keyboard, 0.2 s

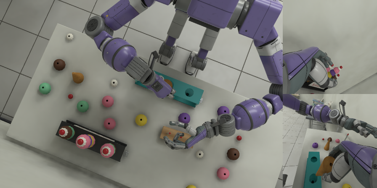R 101 1281 208, 22 96 18, 64 0 -77, 44, tips 15 16 124, 24 74 125, 6 75 125, -10 43 56. L 104 1184 16, -93 0 37, 37 0 93, 44, tips 15 -17 124, 24 -76 125, 7 -76 125, -10 -41 66. Base. Camera 2256, 0 99 13, 100 0 0

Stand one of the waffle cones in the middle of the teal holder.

R> d10 f6 w12 k5 q5 j4 x14 L> x1
